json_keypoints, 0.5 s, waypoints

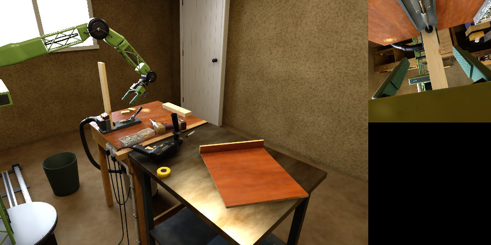R 835 -190 1039, -79 1 -62, 0 -100 0, 104. Base. Camera 92 -1679 1589, 59 69 -41, 76 -65 0
{"arm": {"points": [929.1, -191.0, 1113.4, 834.9, -128.5, 1039.6, 834.5, -252.2, 1039.2]}, "base": [0.0, 0.0, 0.000]}

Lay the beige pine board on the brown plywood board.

{"arm": {"points": [862.2, -190.3, 1144.6, 745.1, -127.9, 1119.6, 744.7, -251.7, 1119.1]}}
